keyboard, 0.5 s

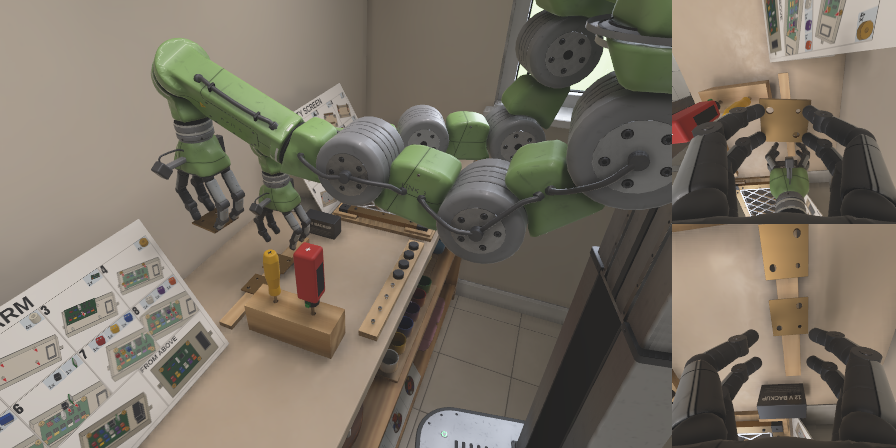R -140 592 822, 1 100 0, -87 1 49, 55, tips 18 -36 146, 18 36 146, -18 35 146, -18 -36 147. L -234 411 649, 1 100 0, -84 1 55, 42, tips 18 28 146, 18 -30 146, -18 -30 147, -18 31 147. Base. Camera 676, -2 56 83, 100 3 0

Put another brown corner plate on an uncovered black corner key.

R> a13 f11 s13 q3 L> x15
